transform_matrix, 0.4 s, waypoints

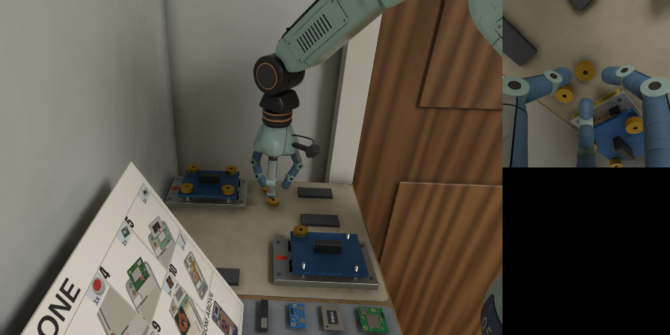R 429 -309 53, -1 1 -100, 92 38 -1, 38, tips 0 -27 146, 24 14 147, -23 13 147. Base. Camera 448 419 519, 4 -86 -50, -100 -5 2
matrix: -0.383 0.924 -0.010 0.429 0.924 0.383 0.009 -0.309 0.012 -0.006 -1.000 0.053; gripper: 0.038; thumb: 0.000 -0.027 0.146; index: 0.024 0.014 0.147; middle: -0.023 0.013 0.147
base: 0.000 0.000 0.000

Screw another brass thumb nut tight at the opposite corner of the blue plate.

matrix: -0.446 0.895 -0.007 0.429 0.895 0.446 0.001 -0.309 0.004 -0.005 -1.000 0.017
